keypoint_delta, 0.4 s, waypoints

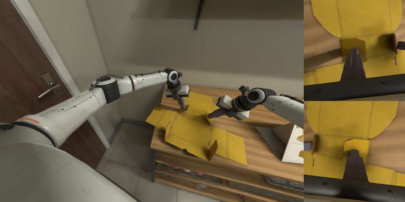R 351 467 401, -21 89 40, 81 38 -44, 0. L 205 468 480, 45 89 5, 81 -39 -43, 0. Base. Head 28 41. Camera 1341, 0 66 75, 100 0 0

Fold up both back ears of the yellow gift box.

R465524518528514486530508485 L534524480473513517472507518
